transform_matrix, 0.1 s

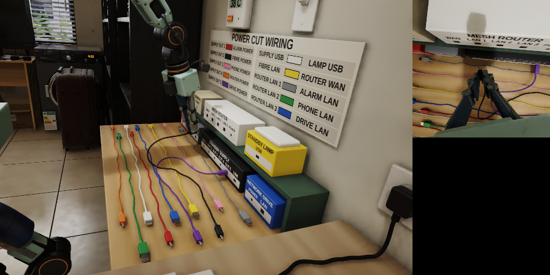R 581 130 846, 31 12 -94, 35 -94 0, 11. Camera 307 -653 1129, 36 86 -36, 93 -36 8
matrix: 0.884 0.353 0.308 0.581 0.333 -0.936 0.117 0.130 0.329 0.000 -0.944 0.846; gripper: 0.011

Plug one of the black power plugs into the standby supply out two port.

matrix: 0.926 0.195 0.322 0.592 0.183 -0.981 0.065 0.109 0.329 -0.001 -0.944 0.820; gripper: 0.000
